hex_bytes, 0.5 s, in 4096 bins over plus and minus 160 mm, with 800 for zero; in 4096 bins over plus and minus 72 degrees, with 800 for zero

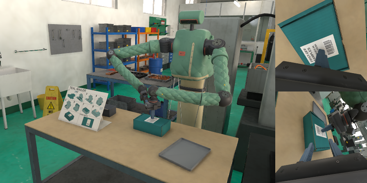R 93 601 1639, 19 35 -92, -24 -89 -39, 51. L 125 646 1473, 0 100 0, 91 0 41, 0. Base. Camera 745, 1 29 96, 100 -2 0

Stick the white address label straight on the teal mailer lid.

54B9374D47C58027D57598037F983D800800800FFF800800800
